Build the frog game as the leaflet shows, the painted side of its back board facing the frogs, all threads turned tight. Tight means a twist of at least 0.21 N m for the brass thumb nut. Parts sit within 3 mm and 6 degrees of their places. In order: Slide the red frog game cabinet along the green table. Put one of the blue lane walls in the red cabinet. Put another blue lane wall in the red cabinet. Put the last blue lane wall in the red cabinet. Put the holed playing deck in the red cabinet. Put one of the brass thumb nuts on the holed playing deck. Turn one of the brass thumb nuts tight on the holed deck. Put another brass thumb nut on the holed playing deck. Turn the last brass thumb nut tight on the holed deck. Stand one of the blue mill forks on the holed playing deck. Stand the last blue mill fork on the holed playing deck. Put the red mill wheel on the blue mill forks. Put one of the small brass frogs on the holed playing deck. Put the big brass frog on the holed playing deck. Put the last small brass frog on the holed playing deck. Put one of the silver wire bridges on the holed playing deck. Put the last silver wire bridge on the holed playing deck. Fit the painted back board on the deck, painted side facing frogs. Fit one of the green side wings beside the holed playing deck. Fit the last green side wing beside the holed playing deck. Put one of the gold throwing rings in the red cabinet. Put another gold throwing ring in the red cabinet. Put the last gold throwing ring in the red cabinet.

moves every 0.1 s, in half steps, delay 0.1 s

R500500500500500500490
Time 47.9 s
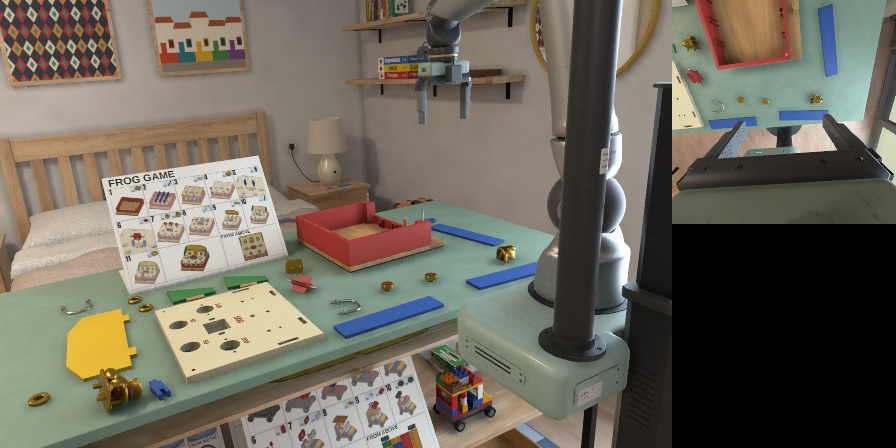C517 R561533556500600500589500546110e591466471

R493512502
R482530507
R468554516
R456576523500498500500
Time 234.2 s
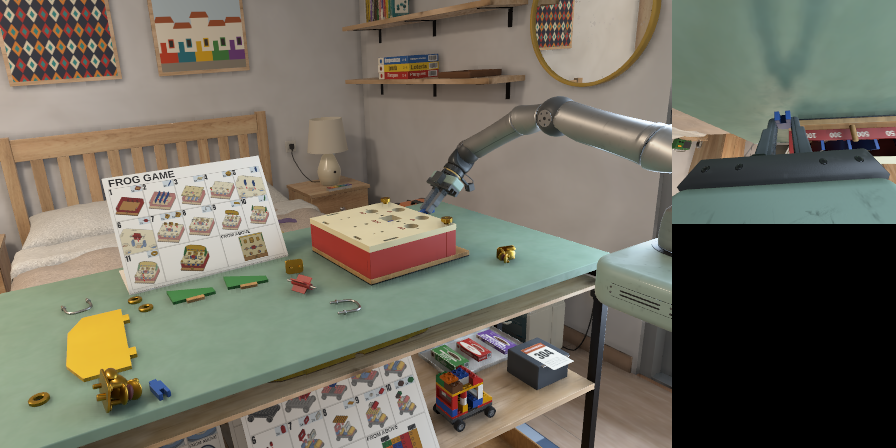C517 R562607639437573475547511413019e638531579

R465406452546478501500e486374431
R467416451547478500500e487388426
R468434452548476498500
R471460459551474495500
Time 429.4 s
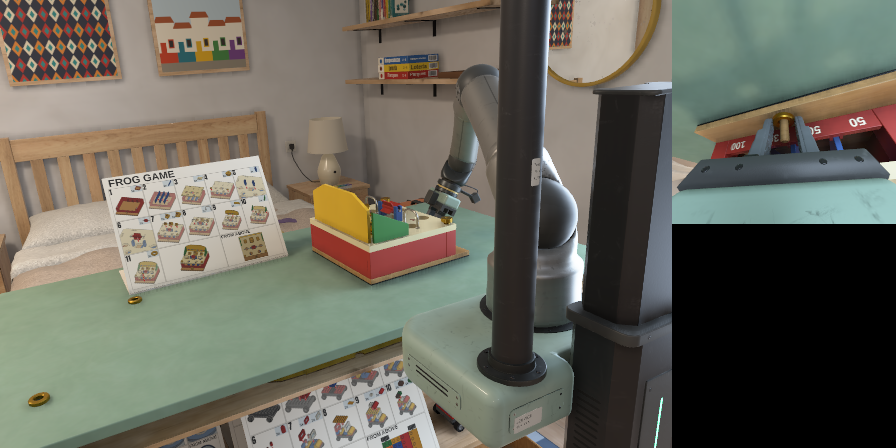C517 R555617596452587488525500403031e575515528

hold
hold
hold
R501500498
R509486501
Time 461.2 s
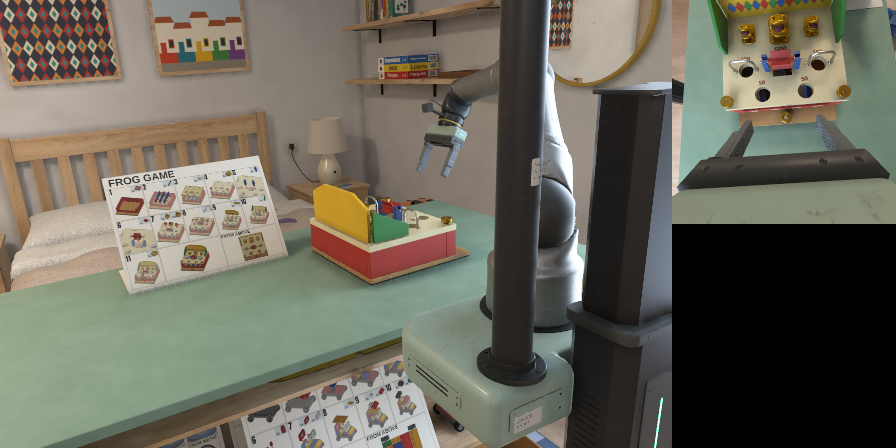C517 R561572598459588475450501587090e598512524

hold
hold
R500500500
hold
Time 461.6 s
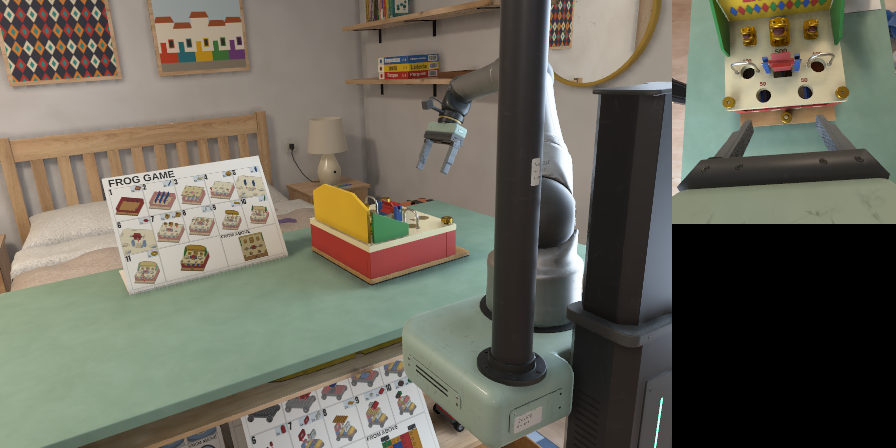C517 R561571598459588475450501587090e598512524

hold
hold
hold
hold
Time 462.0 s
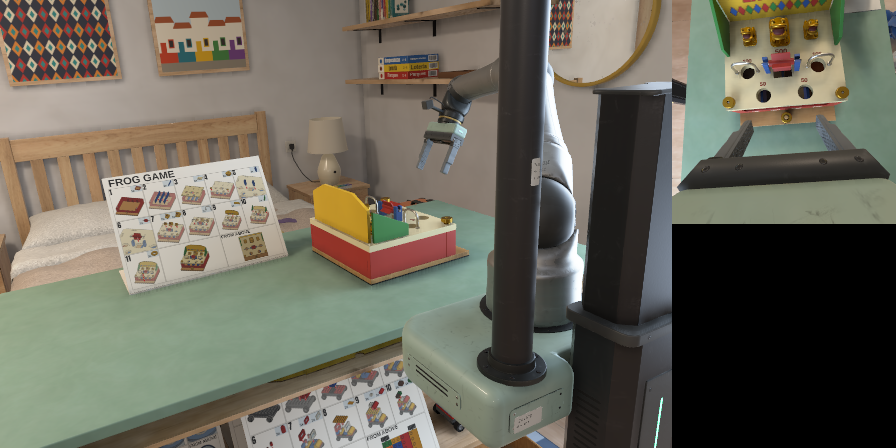C517 R561571598459588475450501587090e598512524

hold
hold
hold
hold
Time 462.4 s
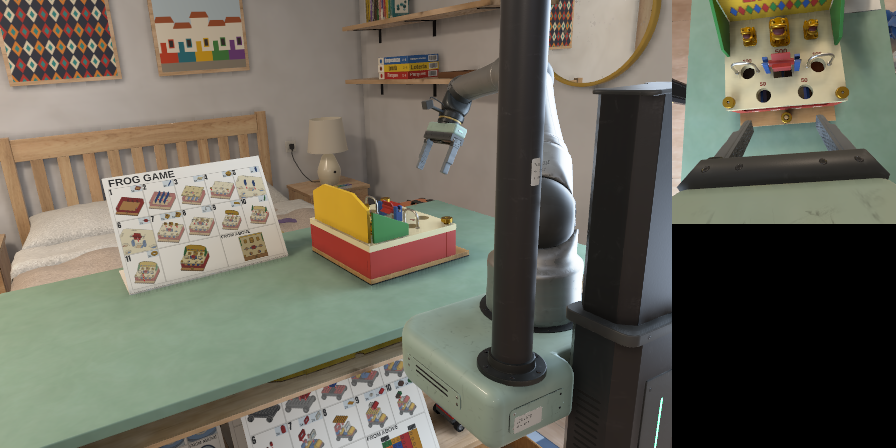C517 R561571598459588475450501587090e598512524

done
